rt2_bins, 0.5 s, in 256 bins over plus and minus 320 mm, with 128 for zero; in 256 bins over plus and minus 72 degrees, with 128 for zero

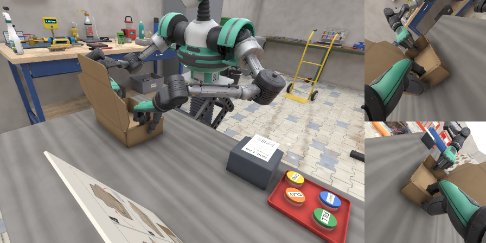R 539 -34 40, 13 12 -98, -5 99 11, 4, tips 15 42 123, 24 62 124, 6 61 124, -10 43 56, -22 42 51. L 532 196 45, 13 -12 -98, 0 99 -12, 5, tips 15 -36 125, 24 -55 127, 7 -56 125, -10 -40 64, -21 -39 58. Base. Camera 871 670 409, -64 -59 -49, -70 71 7

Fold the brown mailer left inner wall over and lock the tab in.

0 128 128 128 128 128 128 255 128 128 128 128 128 128 128 128 128 128 128 128 128 128 128 128 128 120 128 128 128 255 128 126 127 128 129 127 128 129 127 128 128 126 128 128 127 128 128 128
